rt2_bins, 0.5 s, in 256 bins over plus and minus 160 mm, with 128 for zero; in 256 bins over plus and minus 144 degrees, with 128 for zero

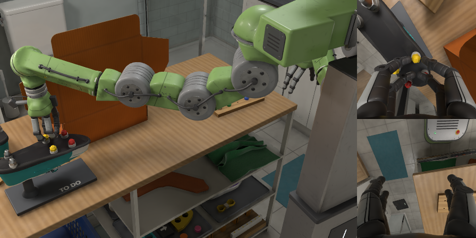R 416 -342 113, 0 0 -100, 0 100 0, 126, tips 18 -74 147, 18 74 147, -18 74 147, -18 -74 147. L 450 668 193, -3 -6 -100, 90 -44 0, 20, tips 18 17 146, 18 -18 146, -18 -9 144, -18 9 144. Base. Camera -613 789 982, 71 -38 -59, -47 -88 1

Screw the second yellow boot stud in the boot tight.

0 128 128 128 128 128 128 0 128 128 128 128 128 128 128 128 128 128 128 128 142 131 128 128 128 183 207 128 129 128 128 128 128 128 122 130 128 134 130 128 128 128
